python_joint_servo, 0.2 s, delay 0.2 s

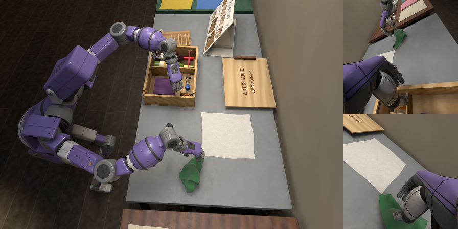R joints 118 29 -62 65 59 -78 23, 715 -173 104, -4 -1 -100, 99 13 -4, 29, tips 15 25 124, 21 69 126, 4 69 125, -13 70 122. L joints 151 47 -110 78 127 -67 -39, 596 203 149, -4 7 -100, -44 90 8, 29, tips 15 -25 124, 21 -69 125, 4 -69 125, -12 -70 122. Torso joints 290. Base. Camera 714 -688 1202, -9 56 -83, 100 9 -4
right.servo_j([2.055, 0.503, -1.074, 1.138, 1.030, -1.359, 0.408])
right.gripper.move(0.029)
right.move_thumb(0.015, 0.025, 0.124)
right.move_index(0.021, 0.069, 0.126)
right.move_middle(0.004, 0.069, 0.125)
right.move_ring(-0.013, 0.070, 0.122)
left.servo_j([2.627, 0.815, -1.920, 1.355, 2.213, -1.168, -0.684])
left.gripper.move(0.029)
left.move_thumb(0.015, -0.025, 0.124)
left.move_index(0.021, -0.069, 0.125)
left.move_middle(0.004, -0.069, 0.125)
left.move_ring(-0.012, -0.070, 0.122)
torso.move(0.290)
base.move(0.000, 0.000, 0.000)

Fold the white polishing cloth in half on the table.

right.servo_j([2.068, 0.416, -1.085, 1.026, 0.991, -1.308, 0.408])
right.gripper.move(0.030)
right.move_thumb(0.015, 0.024, 0.124)
left.servo_j([2.663, 0.706, -2.001, 1.303, 2.167, -1.024, -0.413])
left.move_index(0.021, -0.068, 0.125)
